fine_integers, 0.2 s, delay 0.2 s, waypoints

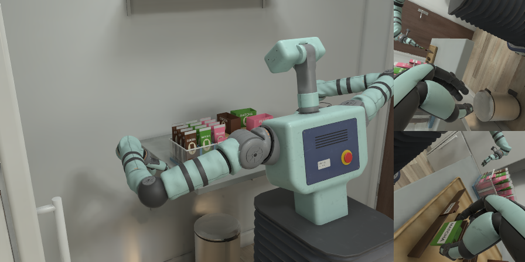R 438 -291 92, 26 1 -97, -5 100 0, 29, tips 13 11 105, 12 68 106, 5 37 58. L 433 375 21, 32 -16 -93, 23 97 -8, 13, tips 12 -27 104, 21 -53 105, 5 -52 105. Base. Camera -855 918 701, 83 -45 -33, -49 -87 -2
43803,-29127,9182,-728,28786,60,2907,1274,1100,10470,1241,6832,10575,495,3703,5768,43322,37496,2105,3099,27712,-1726,1335,1224,-2656,10401,2054,-5252,10490,534,-5249,10481,0,0,0

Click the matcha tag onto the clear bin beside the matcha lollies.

44012,-24660,17182,-602,28787,50,1460,1271,1458,10453,1261,6436,10569,493,3699,5730,43335,37555,2079,3095,27684,-1755,1457,1219,-2653,10397,2053,-5257,10488,533,-5267,10489,-15,2,-12
